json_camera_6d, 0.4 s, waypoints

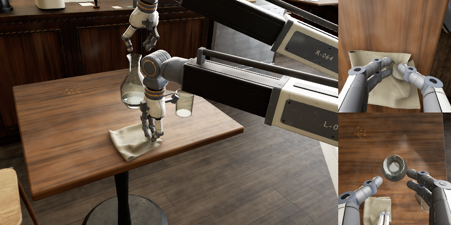R -104 -226 948, -24 61 76, 85 -24 46, 45, tips 0 -32 145, 12 30 147, -12 31 146. L -54 69 886, -8 82 57, 47 54 -70, 10, tips 0 15 145, 12 -13 146, -12 -13 147. Camera 1269, 4 -86 -50
{"right": {"position": [-0.104, -0.226, 0.948], "rotation": [-0.462, -0.758, 0.460, 0.853, -0.239, 0.464], "gripper": 0.045, "thumb": [0.000, -0.032, 0.145], "index": [0.012, 0.030, 0.147], "middle": [-0.012, 0.031, 0.146]}, "left": {"position": [-0.054, 0.069, 0.886], "rotation": [0.877, -0.211, 0.432, 0.474, 0.537, -0.698], "gripper": 0.010, "thumb": [0.000, 0.015, 0.145], "index": [0.012, -0.013, 0.146], "middle": [-0.012, -0.013, 0.147]}}

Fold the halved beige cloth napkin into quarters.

{"right": {"position": [-0.104, -0.226, 0.948], "rotation": [-0.462, -0.758, 0.460, 0.853, -0.238, 0.464], "gripper": 0.045, "thumb": [0.000, -0.031, 0.145], "index": [0.012, 0.030, 0.147], "middle": [-0.012, 0.030, 0.146]}, "left": {"position": [-0.054, 0.067, 0.883], "rotation": [0.877, -0.210, 0.433, 0.474, 0.530, -0.703], "gripper": 0.006, "thumb": [0.000, 0.011, 0.145], "index": [0.012, -0.009, 0.147], "middle": [-0.012, -0.009, 0.147]}}
